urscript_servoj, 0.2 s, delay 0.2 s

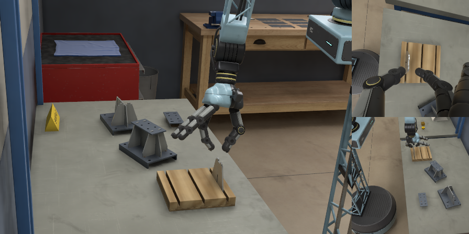R joints -39 52 -18 132 -63 -36 76, 486 270 142, 6 38 -92, 96 24 16, 23, tips 0 -24 175, 30 125 157, 0 22 178, -30 125 157. Torso joints 782. Camera 634 1541 722, -1 -93 -37, -100 -1 5
servoj([-0.6862, 0.9134, -0.3225, 2.2969, -1.1042, -0.6355, 1.3307])
rq_move(216)
set_thumb([0.000, -0.024, 0.175])
set_index([0.030, 0.125, 0.157])
set_middle([0.000, 0.022, 0.178])
set_ring([-0.030, 0.125, 0.157])
set_torso([0.782])

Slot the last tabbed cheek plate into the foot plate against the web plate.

servoj([-0.6845, 0.9746, -0.3150, 2.2719, -1.0517, -0.6572, 1.2871])
rq_move(231)
set_thumb([0.000, -0.020, 0.176])
set_index([0.030, 0.125, 0.156])
set_middle([0.000, 0.017, 0.178])
set_ring([-0.030, 0.125, 0.156])
